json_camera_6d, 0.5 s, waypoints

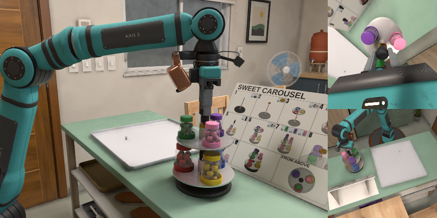R 115 1 739, 0 97 23, 12 23 -97, 32. Camera 400, 0 -97 -23
{"arm": {"position": [0.115, 0.001, 0.739], "rotation": [0.993, -0.028, 0.116, 0.119, 0.229, -0.966], "gripper": 0.032}}

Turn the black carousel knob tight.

{"arm": {"position": [0.114, 0.002, 0.739], "rotation": [0.995, -0.021, 0.094, 0.097, 0.230, -0.968], "gripper": 0.043}}
